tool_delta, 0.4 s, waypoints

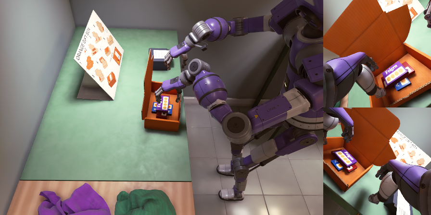R 124 830 972, 0 100 0, -99 0 -16, 58, tips 15 10 125, 21 83 125, 4 83 125, -12 84 122. L 82 840 754, -3 99 -11, 99 2 -10, 66, tips 15 -6 124, 21 -87 125, 4 -87 125, -12 -88 122. Base. Camera 1773, 5 77 64, 100 -6 0

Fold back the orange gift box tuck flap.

R500500500500500500479t500512500i500488500m500488500r500488500 L488493458504502503478t500486500i500512500m500512500r500512500 B500500500
